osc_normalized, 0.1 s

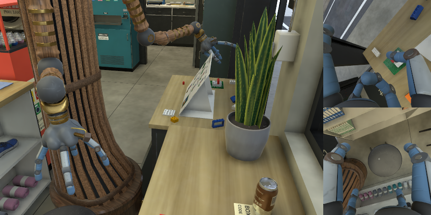R 444 -499 899, 12 0 -99, -70 -71 -8, 195, tips 0 -110 179, 109 0 179, 0 109 179, -109 0 179. L 464 837 940, 63 20 -75, 28 -96 -2, 80, tips 0 50 179, 140 0 161, 0 -50 179, 26 0 113. Base. Camera 1065 -957 1487, -46 77 -45, 86 52 0

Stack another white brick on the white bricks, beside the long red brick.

[0.000, 0.000, 0.000, 0.000, 0.000, 0.000, -1.00, 0.000, 0.000, 0.000, 0.000, 0.000, 0.000, 0.000, 0.000, 0.000, 0.000, 0.000, 0.000, 0.050, -0.068, 0.104, -0.020, 0.037, -0.034, 0.18, 0.000, 0.000, 0.000, 0.000, 0.000, 0.000, 0.000, 0.000, 0.000, 0.000, 0.000, 0.000, 0.000, 0.000, 0.000]
